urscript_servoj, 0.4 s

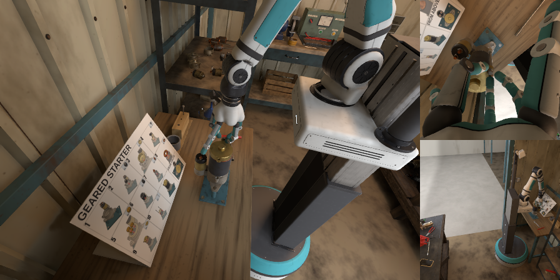R joints -25 17 138 0 25 -150, 375 149 1024, 0 0 -100, -100 9 0, 20, tips 0 -18 146, 111 -36 131, 11 14 146, -11 15 146, -113 -37 129. Torso joints 832. Camera 325 665 1498, 14 -70 -70, -96 -27 8
servoj([-0.4391, 0.2970, 2.4061, -0.0021, 0.4403, -2.6106])
rq_move(223)
set_thumb([0.000, -0.018, 0.146])
set_index([0.111, -0.036, 0.131])
set_middle([0.011, 0.014, 0.146])
set_ring([-0.011, 0.015, 0.146])
set_little([-0.113, -0.037, 0.129])
set_torso([0.832])

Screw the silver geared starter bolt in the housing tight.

servoj([-0.4397, 0.3091, 2.4045, -0.0045, 0.4310, -2.8586])
rq_move(222)
set_index([0.113, -0.037, 0.129])
set_middle([0.010, 0.015, 0.147])
set_ring([-0.011, 0.015, 0.147])
set_little([-0.112, -0.037, 0.129])
